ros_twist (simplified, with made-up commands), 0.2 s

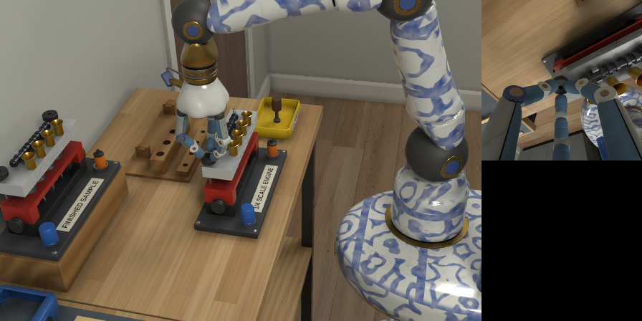R 460 118 159, 0 0 -100, -85 -52 0, 14, tips 0 -15 147, 11 7 146, -15 7 148. Base. Camera 105 1057 872, 24 -77 -60, -96 -26 -5

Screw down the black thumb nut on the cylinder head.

twist: {linear: {x: 0.010, y: -0.041, z: 0.076}, angular: {x: 0.01, y: 0.02, z: 0.46}}
gripper: {position: 0.034}
thumb: {thumb_x: 0.000, thumb_y: -0.040, thumb_z: 0.000}
index: {index_x: 0.041, index_y: 0.027, index_z: 0.000}
middle: {middle_x: -0.035, middle_y: 0.020, middle_z: -0.010}
cmd_vel: {linear: {x: 0.000, y: 0.000}, angular: {z: 0.00}}
